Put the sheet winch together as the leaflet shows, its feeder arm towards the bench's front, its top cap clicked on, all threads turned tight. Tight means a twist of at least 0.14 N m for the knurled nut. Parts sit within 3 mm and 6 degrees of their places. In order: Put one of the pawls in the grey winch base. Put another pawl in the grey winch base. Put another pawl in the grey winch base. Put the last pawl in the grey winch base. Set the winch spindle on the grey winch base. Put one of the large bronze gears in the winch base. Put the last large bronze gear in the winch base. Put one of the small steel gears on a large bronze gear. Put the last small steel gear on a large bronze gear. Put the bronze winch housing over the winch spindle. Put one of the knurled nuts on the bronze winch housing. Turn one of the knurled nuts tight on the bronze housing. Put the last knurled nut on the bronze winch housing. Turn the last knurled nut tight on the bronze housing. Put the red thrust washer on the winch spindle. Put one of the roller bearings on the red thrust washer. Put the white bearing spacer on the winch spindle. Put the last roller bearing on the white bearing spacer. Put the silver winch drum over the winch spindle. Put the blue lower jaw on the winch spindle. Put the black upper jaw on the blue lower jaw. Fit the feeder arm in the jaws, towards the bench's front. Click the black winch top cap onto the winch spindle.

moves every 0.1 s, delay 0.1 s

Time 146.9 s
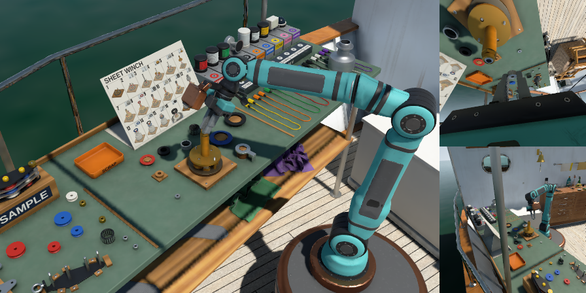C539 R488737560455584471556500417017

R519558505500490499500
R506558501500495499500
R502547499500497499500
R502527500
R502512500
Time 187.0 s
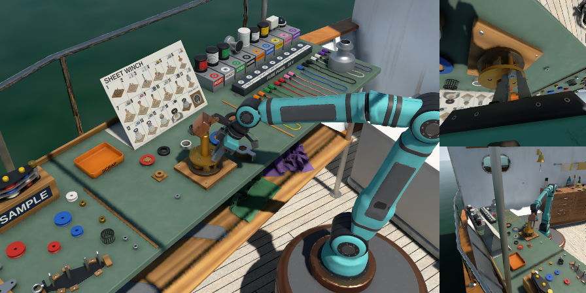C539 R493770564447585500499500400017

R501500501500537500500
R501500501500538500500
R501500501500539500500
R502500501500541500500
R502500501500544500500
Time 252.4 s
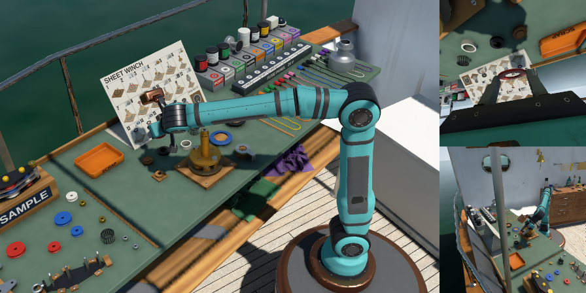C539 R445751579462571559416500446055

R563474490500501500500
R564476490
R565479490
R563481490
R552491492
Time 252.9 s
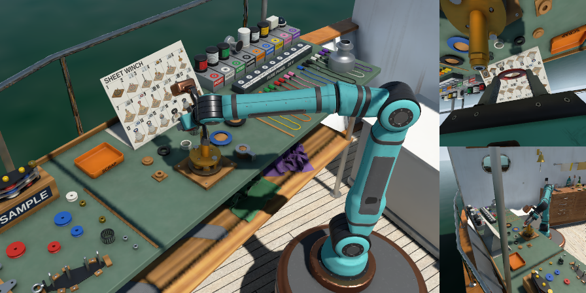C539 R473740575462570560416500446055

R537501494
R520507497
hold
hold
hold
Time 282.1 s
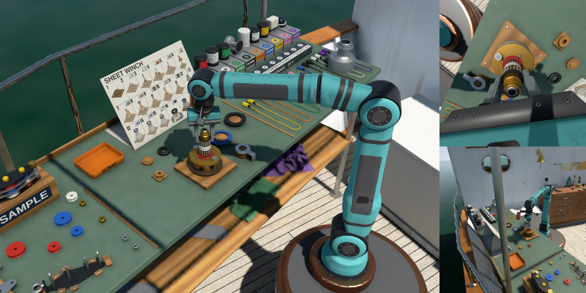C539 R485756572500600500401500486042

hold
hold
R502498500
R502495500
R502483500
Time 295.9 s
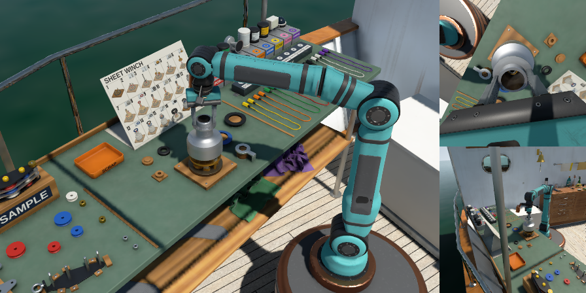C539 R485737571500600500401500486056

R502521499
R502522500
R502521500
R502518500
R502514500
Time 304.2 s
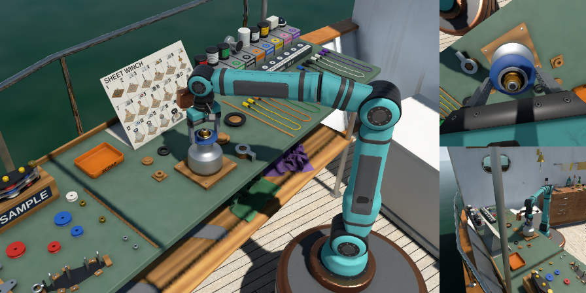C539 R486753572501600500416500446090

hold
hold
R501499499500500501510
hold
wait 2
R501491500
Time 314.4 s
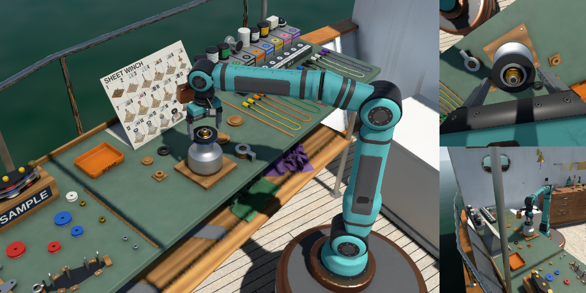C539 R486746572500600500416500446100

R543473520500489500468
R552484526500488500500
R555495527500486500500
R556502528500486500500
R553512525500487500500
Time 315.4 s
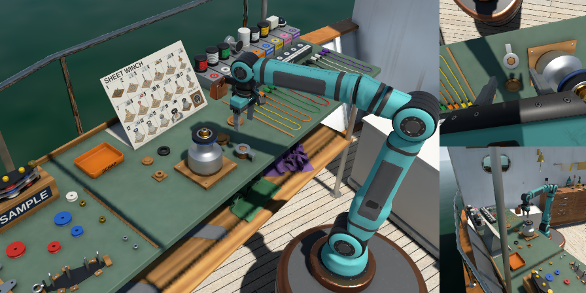C539 R521753589500600500437500422068

R500555499500498500500
R501546499
R501531499500499500500
R501516499
hold
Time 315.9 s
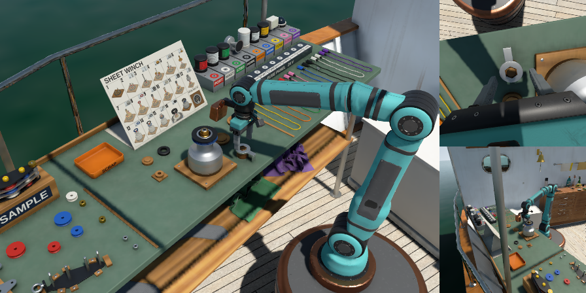C539 R521775589501600500440500420068

hold
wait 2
R501505502500504500500
R501511504500508500500
R501517505500509500500
R501517503
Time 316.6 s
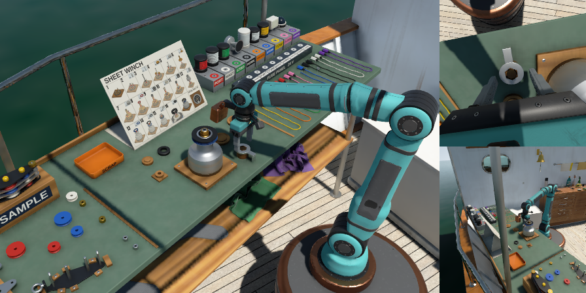C539 R521777589500600500437500423068

R502512501501503500500
R501506500
hold
R501499499500500500460
R501499499500500500460
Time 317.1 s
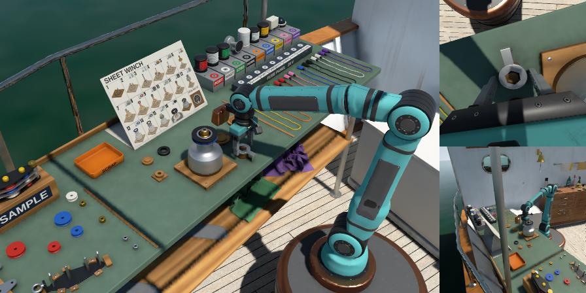C539 R521782590500600501432501427068

R501499499500500501460
R501499500500500501490
R501499500500500500490
R501499500500500500490
hold
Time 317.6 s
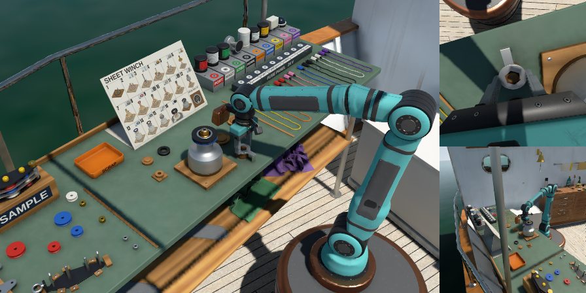C539 R521782590500600500432500426052

hold
hold
hold
R501488499
R501475499
R500457499
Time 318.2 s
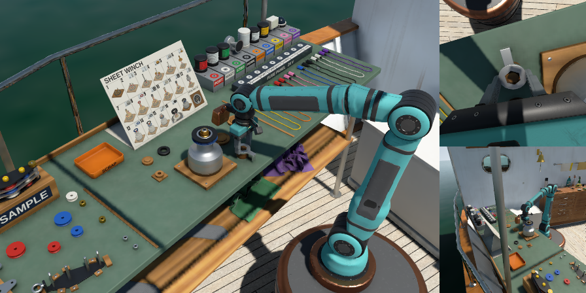C539 R521782590500600500432500426052

R500446500
R500440500
R499439499
R491442494
R480447488
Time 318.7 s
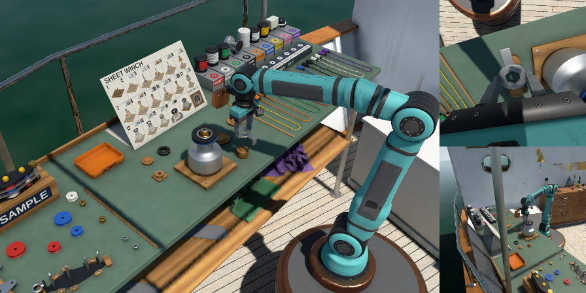C539 R521760590500600501432500426052

R467459481
R458469476
R452479473
R450483471
R450487471
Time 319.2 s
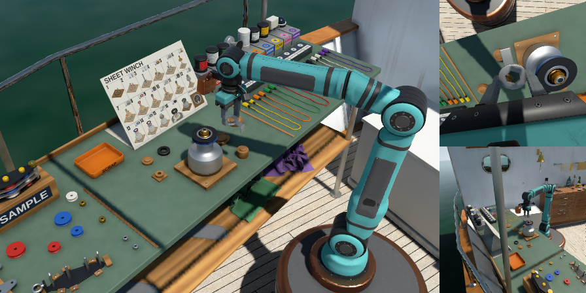C539 R509743584500600501432501426052

R452490472
R462498478
R474506485
R488508493
hold
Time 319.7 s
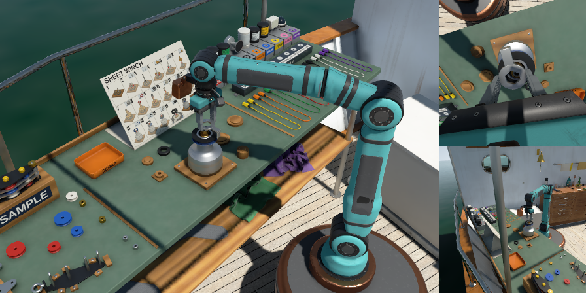C539 R488739573500600501432501426052

hold
hold
R502502499
R502507499
R502510499500501500500
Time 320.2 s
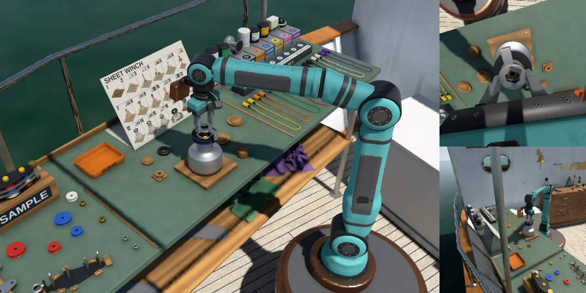C539 R486742572500600501432500427052

R501511500
R501510500
R501509500
R502505500
hold
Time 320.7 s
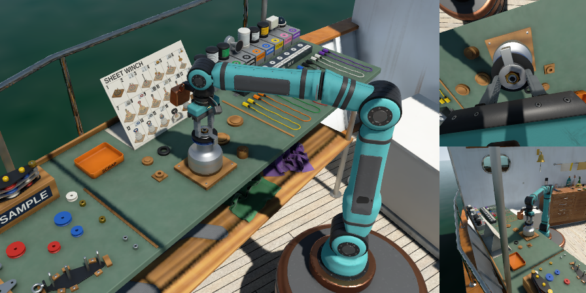C539 R486746571500600500432500427052

hold
hold
R501499499500500500514
hold
hold
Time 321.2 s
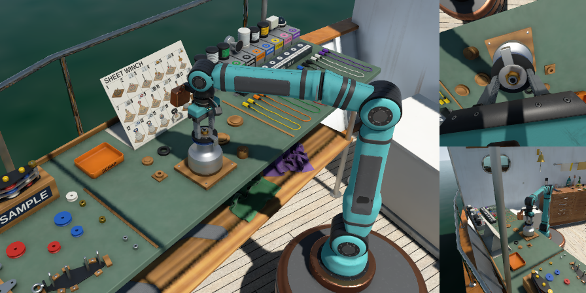C539 R486748571500600501432500427066

R502498500
R501497501
R497489503500503500500
R490482506500506500500
R479484512500512500500
R469493518500517500500
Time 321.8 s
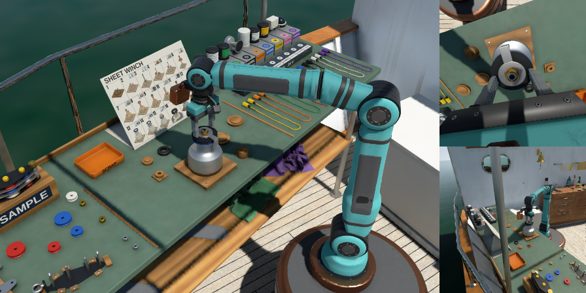C539 R484745572500600500429500429066

R463503522500521500500
R461507523500522500500
R462509522500522500500
R462509522500521501500
R461510522500521501500
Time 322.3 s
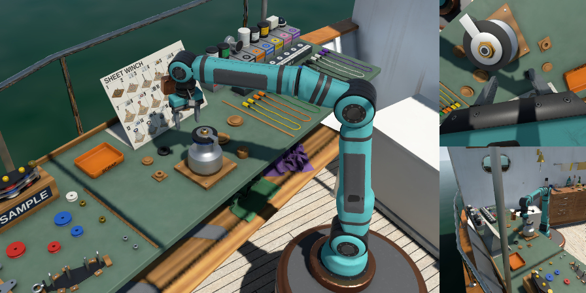C539 R469745582501600500412501453066

R461510522500521501500
R462515522500522500500
R464522521500521500500
R470535517500519500500
R478547512500515500500
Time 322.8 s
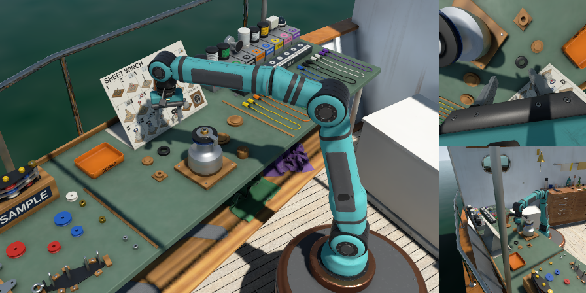C539 R453751591500600500402500481066

R489556506501511500500
R497557503501508500500
R502550500501505501500
R502539500500504501500
R501523500
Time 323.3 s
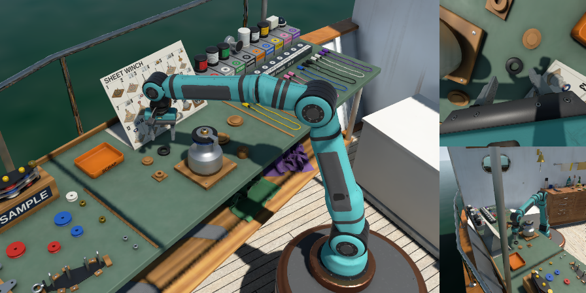C539 R445775595501600500400501502066

R501510500
hold
hold
hold
R499506501
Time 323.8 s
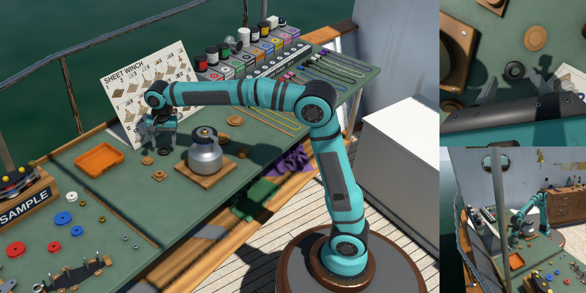C539 R445781595500600500400500504066

R498514502
R498520502
R499519501
R501512500
hold
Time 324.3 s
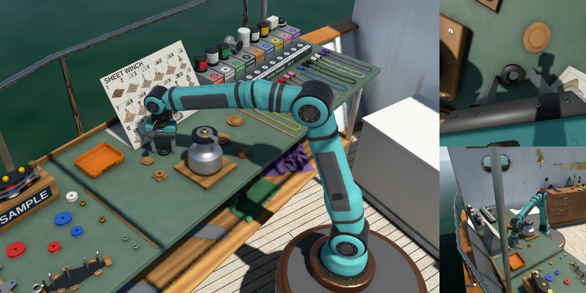C539 R444788596500600500400500504066

hold
R501498499500500500460
R501498499500500500460
R501498500500500500460
R502498500500500500490
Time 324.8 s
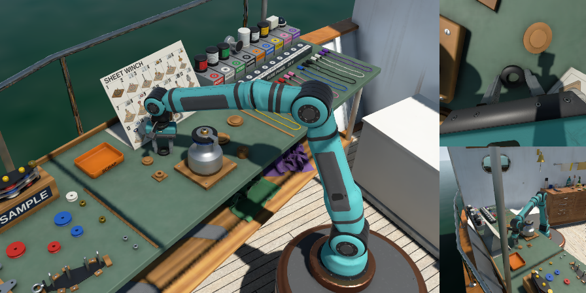C539 R444789596500600500400500504048

R502498500500500500490
R501498500500500500490
hold
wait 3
R502484499
R503468499
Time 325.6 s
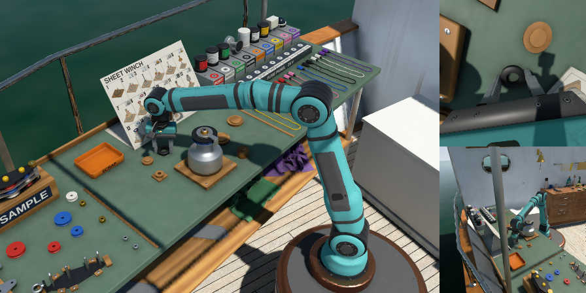C539 R444789596500600500400500504048

R505450497
R509442496
R513439493
R519439490
R526443485
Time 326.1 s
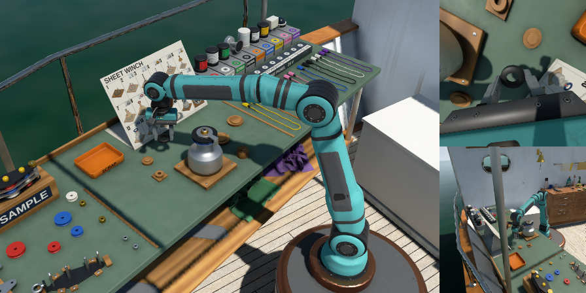C539 R446770595500600500400500504048

R532448482
R539455478
R545462475
R549469473
R552474472
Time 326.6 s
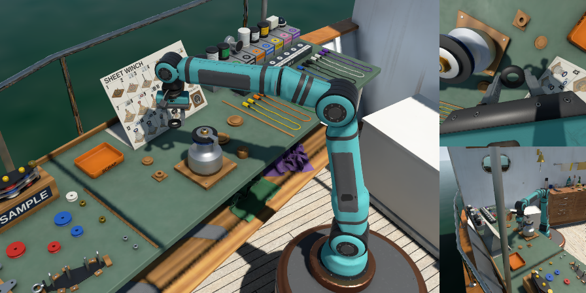C539 R460748586500600500400500504048

R552477471
R551480472
R541490477
R530501484
R515506492
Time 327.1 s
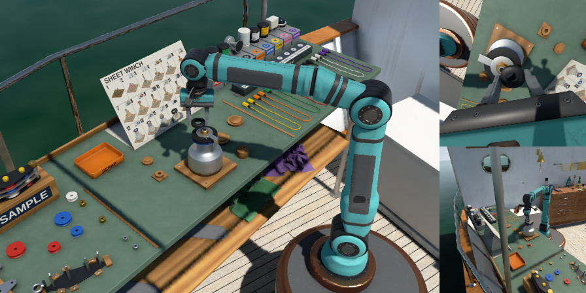C539 R482739574500600500400500504048

R507503496
hold
hold
hold
R502503500
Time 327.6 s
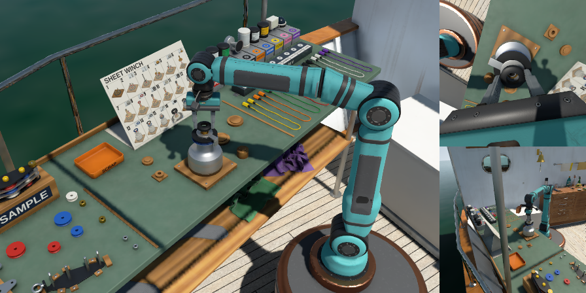C539 R485741572500600500400500504048

R502508500
R502511499
R501510499
R501509499
R501508500
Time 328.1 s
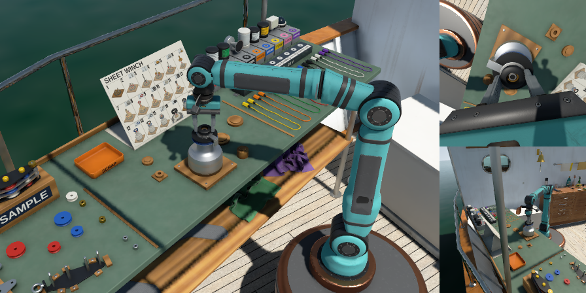C539 R486744571500600500400500504048

R502508500
R501511500
R501512500
hold
hold
R501507500
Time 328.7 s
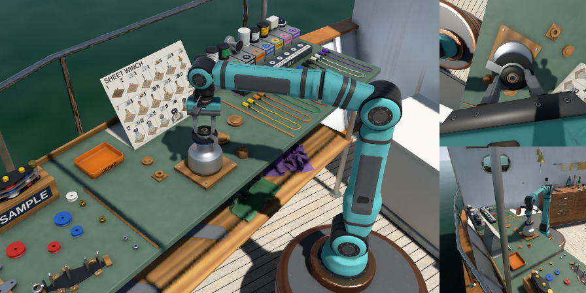C539 R486746572500600500400500504048

R501503500
R501500500
R501497500
R501496500
hold
hold
R501496500500500500510
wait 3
R502496499
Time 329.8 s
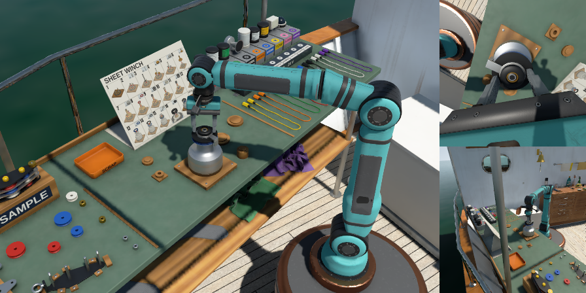C539 R485745572500600500400500504058

R504484499
R507469498500500500532
R519457495
R534454491
R550461487
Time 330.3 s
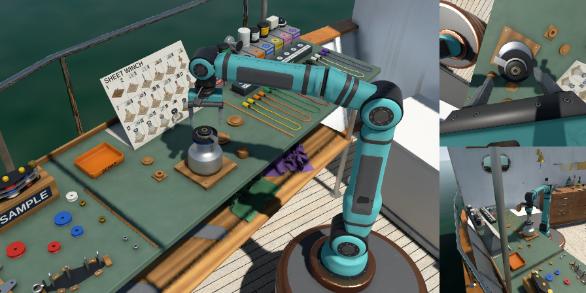C539 R489735571500600500400500504090

R557470486
R554482487
R545489489
R529495493
hold
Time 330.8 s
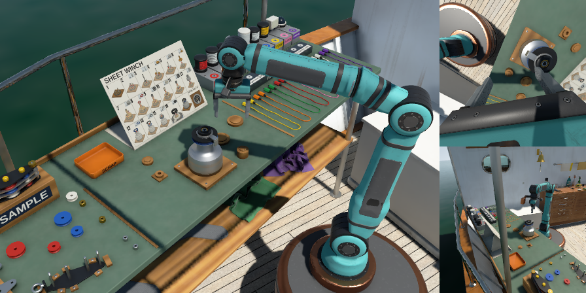C539 R510724565500600500400500504090

hold
hold
hold
hold
hold
